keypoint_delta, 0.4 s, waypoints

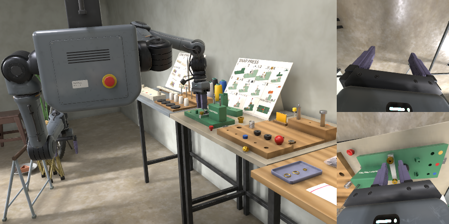R 141 388 1489, 3 100 -8, -43 8 90, 31. L -583 595 1513, 0 100 0, -98 0 -19, 94. Base. Camera 1268, -2 26 96, 100 7 0

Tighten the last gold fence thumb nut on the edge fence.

R499520478494505517495498519 L500500500 B500500500
